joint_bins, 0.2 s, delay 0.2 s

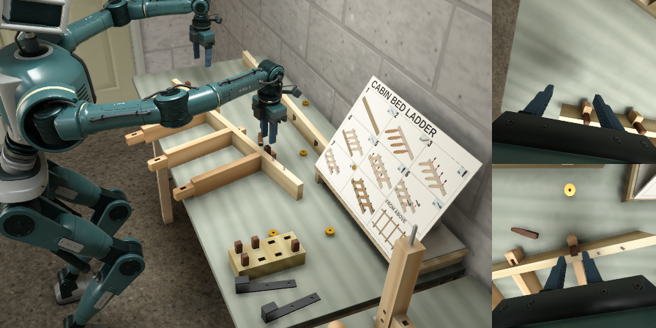R joints 100 25 -103 45 102 -91 6, 625 -266 109, 0 0 -100, 23 -97 0, 31. L joints 97 36 -91 59 95 -97 -143, 585 292 115, -4 -1 -100, 23 -97 0, 75. Torso joints 269. Base. Camera 122 -1430 964, 28 75 -60, 94 -35 0

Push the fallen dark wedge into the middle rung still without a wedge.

129 131 132 139 125 135 116 72 128 128 128 128 128 128 128 174 128 128 128 128
